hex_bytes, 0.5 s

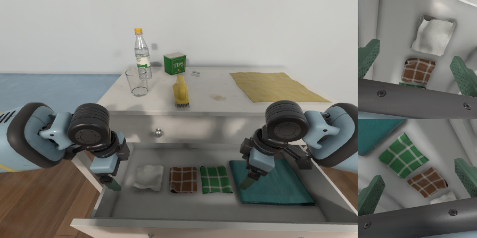R 209 399 225, -10 100 0, -44 -4 -90, 104. L -183 402 229, 2 100 7, -4 -7 100, 104. Base. Head 0 40. Camera 1139, 0 64 77, 100 0 0

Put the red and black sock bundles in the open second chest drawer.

7D68917658498F35D601190F7B17598FE82DAA2000800800800800800
